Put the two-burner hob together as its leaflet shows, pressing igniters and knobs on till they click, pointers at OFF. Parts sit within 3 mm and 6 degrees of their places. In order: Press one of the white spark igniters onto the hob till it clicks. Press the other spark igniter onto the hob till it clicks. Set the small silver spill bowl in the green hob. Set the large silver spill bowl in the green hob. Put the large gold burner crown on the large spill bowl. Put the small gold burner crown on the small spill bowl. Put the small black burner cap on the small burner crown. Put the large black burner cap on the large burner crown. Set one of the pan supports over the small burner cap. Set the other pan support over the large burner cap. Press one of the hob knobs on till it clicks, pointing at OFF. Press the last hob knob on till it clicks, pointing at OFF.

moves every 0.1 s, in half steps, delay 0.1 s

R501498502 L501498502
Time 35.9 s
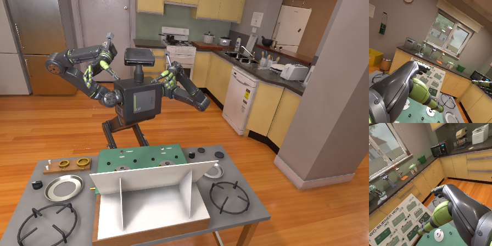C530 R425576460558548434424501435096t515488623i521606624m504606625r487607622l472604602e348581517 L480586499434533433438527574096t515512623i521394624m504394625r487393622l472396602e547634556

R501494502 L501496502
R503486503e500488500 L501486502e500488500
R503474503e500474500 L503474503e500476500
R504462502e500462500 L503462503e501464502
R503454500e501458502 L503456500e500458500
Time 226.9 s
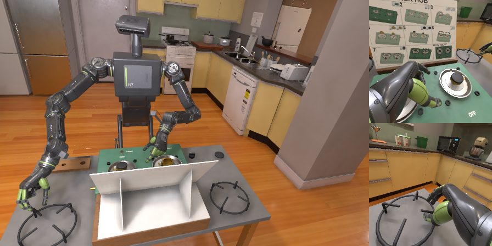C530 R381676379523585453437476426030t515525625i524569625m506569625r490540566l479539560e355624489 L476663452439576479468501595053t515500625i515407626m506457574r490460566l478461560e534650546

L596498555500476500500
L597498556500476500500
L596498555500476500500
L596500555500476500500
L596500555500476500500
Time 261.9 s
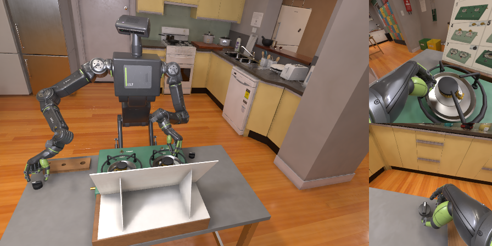C530 R352690423506587450401500489033t515514624i515580625m506543574r490540566l479539560e332628509 L506668463499586449407518532000t516454622i524449625m505456620r489456556l478458550e516663557

R502520493t500497500i500501500m500500501r500500501l500500501
R503510497 L501496504
R500500500
Ri499504500
Rt499505500i499497500
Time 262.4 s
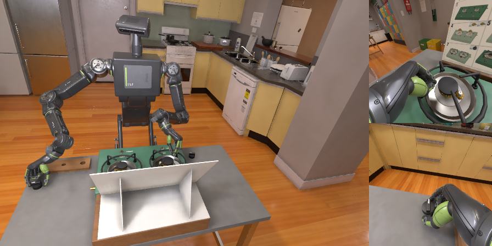C530 R352695420506587450401500489030t515515624i516577625m506544575r490540567l478539560e335630508 L506668463499586449407518532000t516454622i524449625m505456620r489456556l478458550e516663557

R500500503t500505500r500500499 Lt507469482i493523488
Rt500505500
Rt500504500i500496500
Rt500504500i500496500
hold
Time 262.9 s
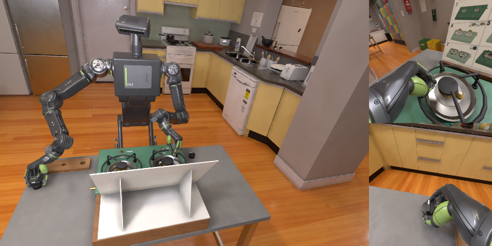C530 R352695420505586450401500489025t516520624i515575625m506544575r490540566l478539560e335630508 L506668463499586449407518532000t516454622i524449625m505457620r489456556l478458550e516663557

Rt500504500i500496500
Rt499504500i500496500
Rt499504500i500496500
Rt499499500i499498500
Rt500510498i501489498m500500498r500500499l501500498
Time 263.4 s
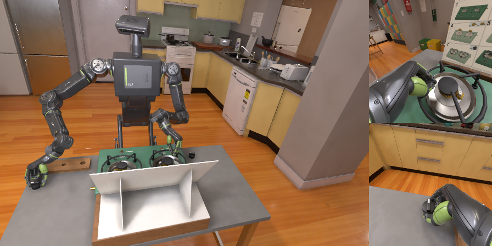C530 R352695420505586450401500489019t516524625i515573625m506544575r490540566l478539560e335630508 L506668463499586449407518532000t516454622i524449625m505457620r489456556l478458550e516663557

Rt502522494i503478494m500500497r500500497l501500497
Rt503530489i504470490m500500497
Rm500500497r500500497l501500497
Rt503530489i504470489m500500497r500500497
Rm500500497r500500497l500500498 Li493524487
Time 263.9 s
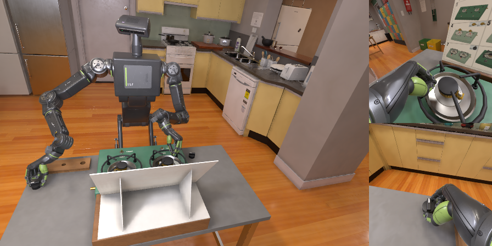C530 R352695420505586450401500489015t516527624i515571625m506544570r490540562l479539556e335630508 L506668463499586449407518532000t516454622i524449625m505457620r489456556l478458550e516663557

Rt502529489m500500497r500500497l500500498
Li493524487
Rm500500497r500501497l500501498 L500496503500500503500
hold
Rm500500497l500501498 L500498503
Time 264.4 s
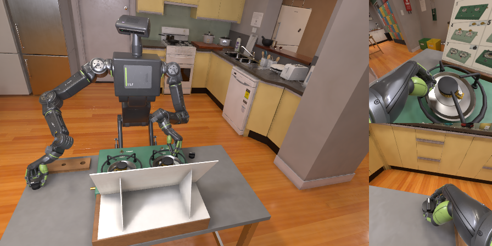C530 R352695420506587450401500489015t516527624i517571625m506544566r490540558l479540553e335630508 L506668463499586449407517532000t516454622i524449625m505457620r489456556l478458550e516663557

L500502503t508469482
Rt503529489m500501498r499501499l500501499 L500506503
L501508502
L501506502
Rr500502499l500501499
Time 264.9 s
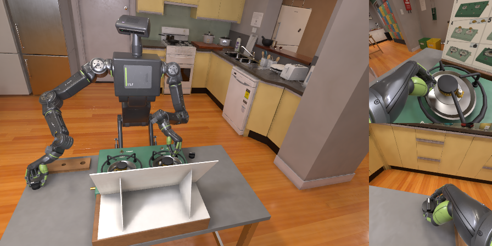C530 R352695420506587450401500489016t516527624i517571625m506545563r490541556l478541551e335630508 L506670463499586449407517532000t516454622i524449625m505457620r489456556l478458550e516664557

hold
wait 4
Lt504483492i496513494m500504497
Lt500499500i500501500m500501500
L501498502500500500500t500502500i501498500m500498500
Lt501504500i501497500m501495500
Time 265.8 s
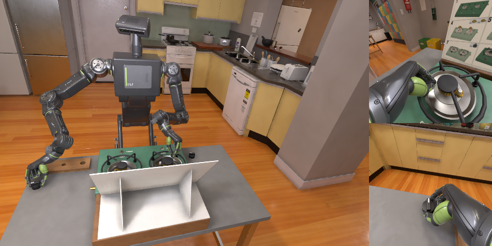C530 R352695420506587450401500489016t516527624i517571625m506545563r490543556l478542551e335630508 L506670463499586449407517532000t516455623i523447626m505457621r489456556l478458550e516664558

Lt500511501i501490500m500487502r500501502l500501501
Rt504529489 Lt499515502i499489500m501482504r501503504l500501503
Lt498513501i500490499m501483504r501504505l501502506
Lt499508500m501490502r500500504l501500504
Lt500504500m500495501r500500504l501500502
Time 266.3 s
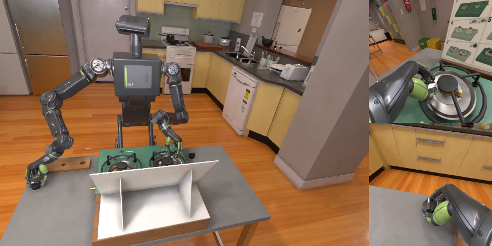C530 R352695420506587450401500489016t517527624i517571625m506545563r490543556l478542551e335630508 L506670463499586449407517532019t515470624i524435625m506437624r490460561l478460555e516664557

Lr500500505l500500502
L501490507r500501504
L502476512r500500504l500500502e509496495
L503462516500502500500t500507500i500494500m501493500r500500501e512494492
L504452517500504500500e512494492
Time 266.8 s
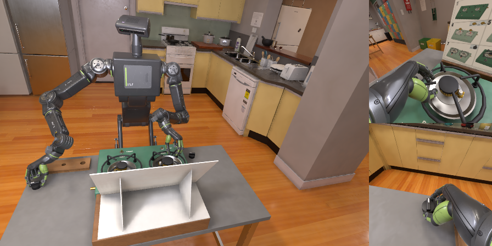C530 R352695420506587450401500489016t517527624i517571625m506545563r490543556l478542551e335630508 L506667464499586449407517532025t515473624i524433625m506433625r490460567l478460558e517663557

L510454521500510503500l501500501e521492500
L518464519501522504500
L526472515502530506500l500501501
L529476515501532507500l500501501
L526478515501532507500
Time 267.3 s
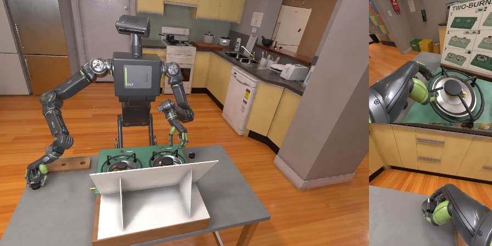C530 R352695420505587450401500489016t517527624i517571625m506545563r490543556l478542551e335630508 L509657468487586451414514548038t515480624i524427625m507427625r490460566l479461559e525661559

L524478513501532507500
L522480513501528504500
Rt504529489 L517486511501520504500
L511490507500512503500
L504494502498506501500
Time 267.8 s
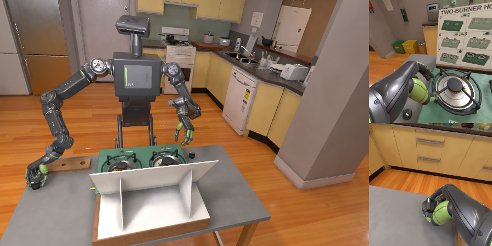C530 R352695420505587450401500489016t517527624i517571625m506545563r490543556l478542551e335630508 L514653471471586457427510568038t515480624i524427625m507427625r490460566l479461560e537656567

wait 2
L500498503i500499500m500500501
Lt500503501i499495501m499504499
Lt500513502i497484502m498517488
Lt500524501i494476501m499528467
Lt500526498i493476497m500522459
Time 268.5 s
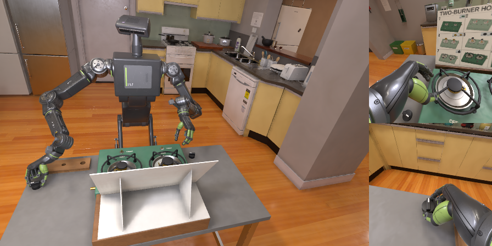C530 R352695420505587450401500489016t518527624i517571625m506545563r490543556l478542551e335630508 L514652472471586457428510569043t515485625i523420627m505434621r490460566l479461560e538656568

Lt500518497i494484496m501510466
Lm501502486
Lm501501494
Lm500500497
R503496503 L503500503500502500500t500496501i500506502
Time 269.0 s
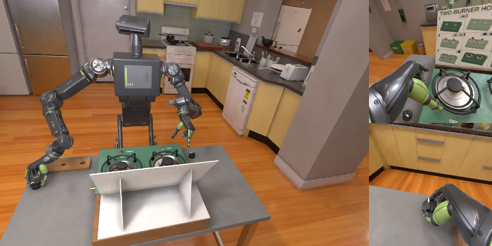C530 R352695420505587450401500489016t518527624i517571625m506545563r490543556l478542551e335630508 L514652472471586457428510569071t515511623i515394624m506457577r490460566l479461560e538656568

R508484506499498498500 L509508508501508502500t500489501i500512502
R515468511499492498500t504526491i502473490 L520518514503516503500t500485501i500512501
R533460524498480501500t503517495i500481494m500501499 L531526521501526504500t500488500i500511500
R554462536498470501500t502512497i499486497e472472513 L536532524501532507500t500489500i500510500e551464567
R562466542500464500500t500513497 L538534526501534507500t500496500i500504500
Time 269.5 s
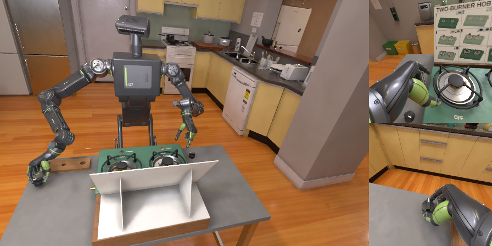C530 R356690423509586450402500482016t519526624i516570625m506545563r490543556l478542551e332628510 L517656474464586463437508577049t515497625i515409626m506457574r490460566l479461560e543653575

R563468541500464500500t499516496i502484496 L538534526501534507500t500486500i501513500m500500498r500500498l500500498
R563472541500464500500t499520494i503480494m500499501 L536534527501534507500t499500500i500499500m501500500r500500499l501500500
R563476541500464500500t499518495i503482495 L535534526501534507500t501488499i501511499m500500499r500500499l500500499
R565478542500464500500t499515496i502486496 L536534524502534506500t500503500i500498500m500500501r500500501l500500501
R566480541500464500500t499513497i502487497 L536534524502532506500
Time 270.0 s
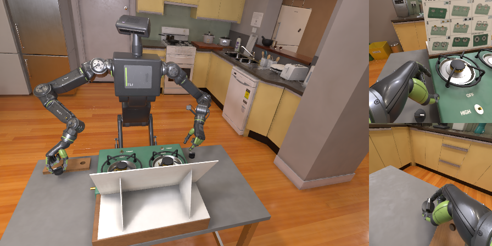C530 R374682434525586456413500451017t519526624i514570625m506545563r490543556l478542551e326622513 L526666481449583478465503593033t515486625i515419626m506457574r490460565l479461559e555641589

R566482541500464500500 L535534526501532507500
R565484542499464498500 L533536524501534507500
R565482542499464498500e496490501 L533534524502536506500
R566480541500464500500e499492496 L531534524502536506500
R566480541500464500500e502498496 L529534525501534507500
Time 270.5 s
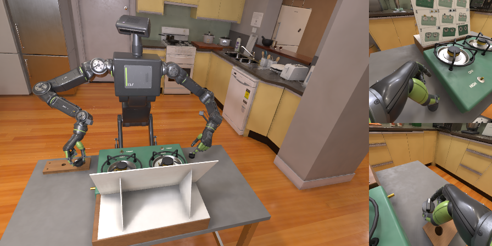C530 R392678446538586467434500425017t518526624i514571625m506545563r490543556l478542551e324621515 L536676488440580497495500600037t515489625i515418626m506457574r490460566l479461560e558636588

R567482543499464498500e502500496 L528532524501532507500
R566482541499464498500t499514497 L523524518501528504500
R566482541500464500500 L516516513501520502500
R565482542500464500500 L508508509500510500500
R565480542500464500500
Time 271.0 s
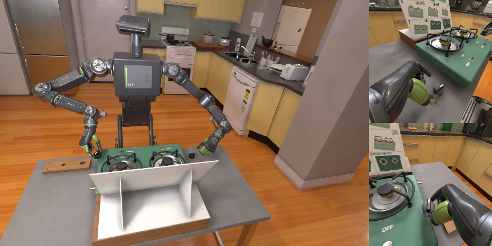C530 R411673457547586481463500407017t517526625i514571625m506545563r490543556l478542551e326621513 L543683493437576514521500598037t515489625i515418626m506457574r490460566l479461560e557639580

R565480540499464498500
R558486535499468498500
R539502525500480500500
R516516513500490500500t499513496i503486497
R504514505
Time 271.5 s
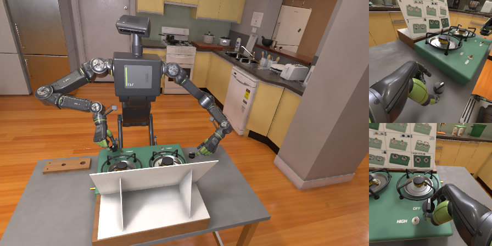C530 R427670467550586495491499400017t516526625i514571625m506545563r490543556l478542551e330624510 L543684494437577514523500597037t515489625i515418626m506457574r490460566l479461560e557640580

hold
hold
hold
R498498501
hold
hold
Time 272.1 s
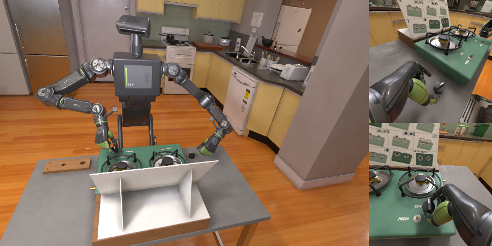C530 R428672467550586496493499400017t514526624i516571625m506545563r490543556l478542551e330625510 L543684494437577514522500597037t515489625i515418626m506457574r490460566l479461560e557639580

Rt502513497i501486497
hold
R496500501 L496498501
hold
hold
hold
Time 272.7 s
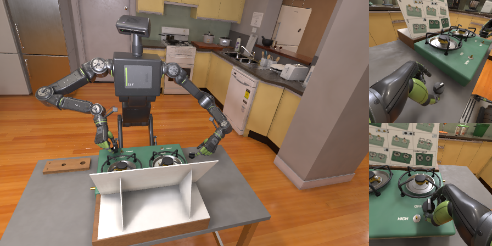C530 R428673467551586496493499400017t515526624i515571625m506545563r490543556l478542551e330625510 L543684494437577514522500597037t515489625i515418626m506457574r490460566l479461560e556640580

R508498512500502500500e509504492
R518500524500504503500
R523502530500506503500
R524504532500506500500 L498500501
R520504527500504500500 L488510502500502500500
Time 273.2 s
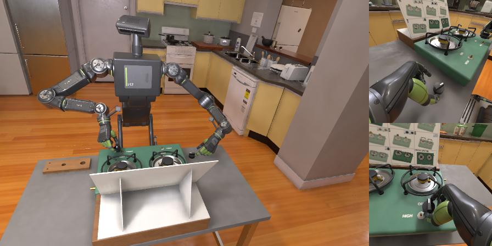C530 R431673471549587494490499401017t515526624i515571625m506545563r490543556l478542551e333628508 L543684494437577514522500597037t515489625i515418626m506457574r490460566l479461560e557640580

R514506520 L477522504t500497500i500503500
R506504510500502500500 L473526505500502500500t500492499i500507499m500500499r500500499l500500499
R501500504500502500500 L477524504t500497500i500502500m500499500r499500500l501500500
L483522504t500490499i500509499m500500499r500500499l500500499
L485518504t500502500i500498500m500500501r500500501l500500501
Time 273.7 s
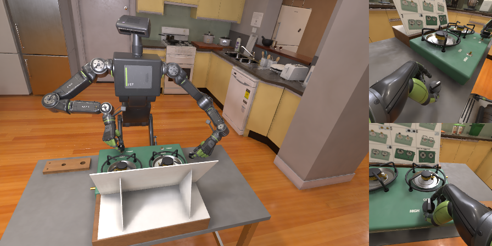C530 R434674475549587493487499401017t515526624i515571625m506545563r490543556l478542551e337633508 L538689494437577515524500597029t515484624i515422625m506456574r490460566l479461559e554642580

L490510503
hold
hold
Lt500495500i500505500r500500499
hold
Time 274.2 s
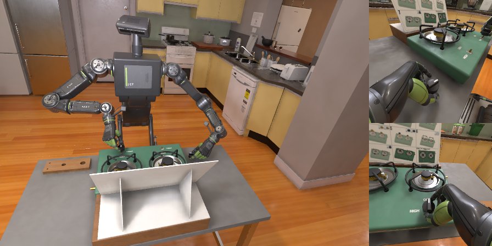C530 R434674475549587493487499401017t515526624i515571625m506545563r490543556l478542551e337633508 L536692495437576515524500597032t515485624i515421625m506456575r490460567l478461560e553644580

Lt500495500i500505500
Lt500496500i500505500
Lt500496500i500505500
Lt500496500i500505500
Lt500495499i500505499m500500499l501500499
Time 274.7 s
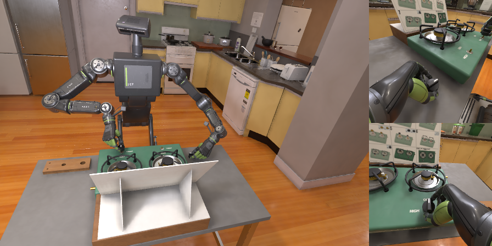C530 R434674475549587493487499401017t515526624i515571625m506545563r490543556l478542551e337633508 L536692495437577515524500597022t515479625i515428626m506456575r490460566l478461560e553644580

Lt501484496i501517496m500500497r500499498l501500498
Lt503473492i504527491r500500497l501500497
Lt503470490i504529489m500500497r500500497
Lt503469490i504529489m500500497r500500497l501500497
Lm500500497r500500497
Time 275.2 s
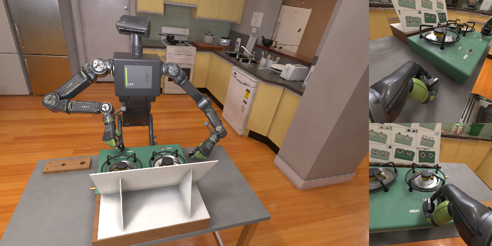C530 R434674475549587493487499401017t515526624i515571625m506545563r490543556l478542551e337633508 L536692495437577515524500597017t515476624i515432625m506456571r490460563l479461557e553644580

Rt503513497 Lm500500497r500500497l500500498
Lm500500497r500500497l500500498
hold
Lm500500497r500499498l500499498
R498502501
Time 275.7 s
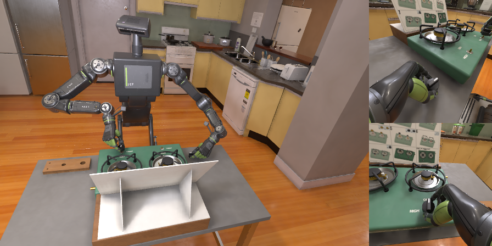C530 R434674475549587493487499401017t517525624i515570625m506545563r490543556l478542551e337633508 L536692495437577515524500597016t515475624i515432625m506456566r490460559l479461554e553644580

R498506501499500498500t500514497
R500508500 Lt502470489m500499498r499499499l500499499
R499508498
R498510501
R498510504 Lr500499499l500499499
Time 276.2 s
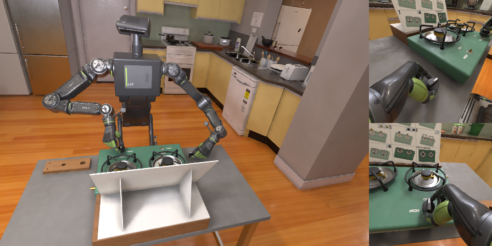C530 R434676474549587493487499401017t516525624i515570625m506545563r490543556l478542551e337634509 L536692495437577515524500597017t515475624i515432625m506455563r490459557l478459552e553644580

R498506504
hold
hold
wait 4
R498502501500496500500
R497508500500494500500t499513497
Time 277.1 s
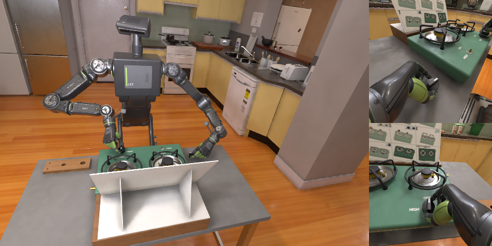C530 R434678475549587492487499401017t517526624i515571625m506545563r490543556l478542551e337635509 L536692495437577515524500597017t514475624i515432625m506455563r490458556l478458551e553644580

R496510501500494500500t499514496i502484496
R494514505
R494518505t500518495i503481495
R492522506t499520494i503478493
R492526506t499523493i503475492
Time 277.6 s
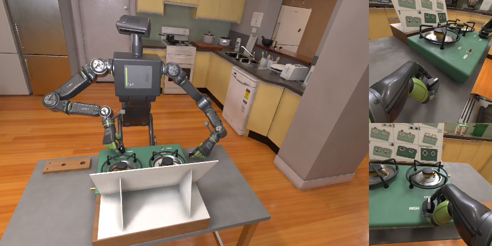C530 R434679475550586494491498400016t518526624i516571625m506545563r490543556l478542551e336634510 L536692495437577515524500597017t514475624i515432625m506455563r490458556l478458551e553644580

R492528506t498526491i503472490
Rt499529489i503470489
hold
hold
R495516504t499528490
R498506501e506498492
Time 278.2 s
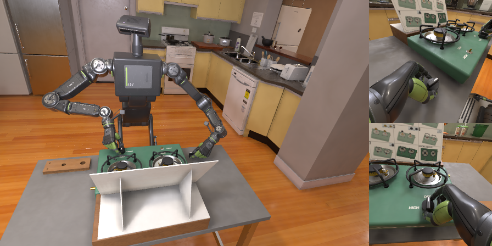C530 R434680475551586493491497400015t520528624i517571625m506545563r490543556l478542551e335634511 L536692495437577515524500597017t514475624i515432625m506455563r490458556l478458551e553644580

R500496500e507496489
R502490499e505496490
R500490500
Rt502527491i504473492
R497492500t503528490i504472491
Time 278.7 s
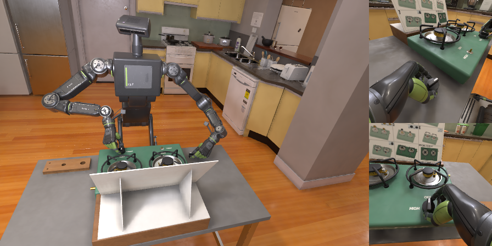C530 R435679475549587495491499400016t516527624i515571625m506545563r490543556l478542551e336633509 L536692495437576515524500597017t514475624i515432625m506455563r490458556l478458551e553644580

Rt503530489i504471490
Rt503530488
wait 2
Rt502516495i502485496
Rt500500501i500499500
Rt500498500i500502500
Rt500497500i500504500
Rt500490499i500510500m500499503r500499502l500499501
Rt500489499i500509500m500500506r500497503l501497503
